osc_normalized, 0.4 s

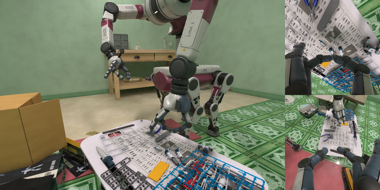R 571 142 526, -18 74 -65, 90 39 18, 23, tips 0 -22 145, 23 102 129, 0 20 147, -23 103 129. L 507 489 349, 16 -1 -99, -80 58 -14, 4, tips 0 13 129, 23 -78 145, 0 -9 131, -23 -78 145. Camera 787 868 608, -39 -89 -24, -91 41 -3

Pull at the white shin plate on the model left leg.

[-0.009, 0.038, -0.029, 0.000, 0.000, 0.000, 0.62, 0.000, 0.000, 0.000, 0.000, 0.000, 0.000, 0.000, 0.000, 0.000, 0.000, 0.000, 0.000, 0.027, -0.167, 0.096, 0.040, -0.111, -0.428, 1.00, 0.000, 0.000, 0.000, 0.000, 0.000, 0.000, 0.000, 0.000, 0.000, 0.000, 0.000, 0.000]
